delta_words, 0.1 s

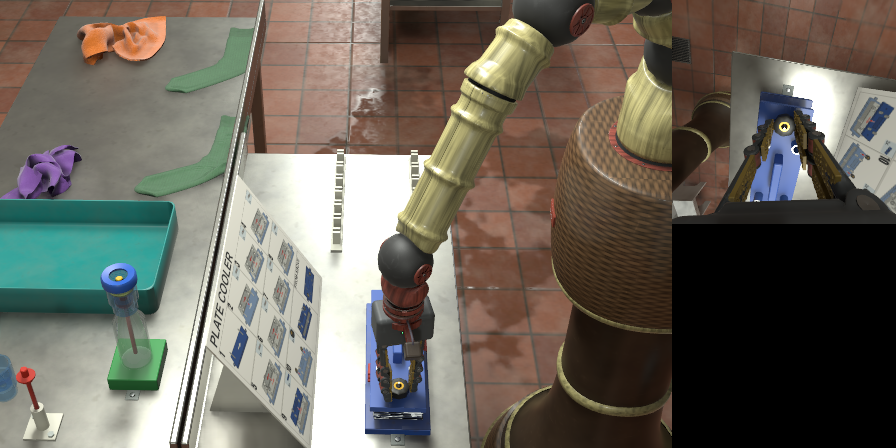R 92 1215 1015, 0 100 0, -99 0 -17, 33. Base. Camera 2160, -1 65 76, 100 1 0

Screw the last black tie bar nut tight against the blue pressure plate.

R left 1 down 2 cw 33 open 11 B500500500
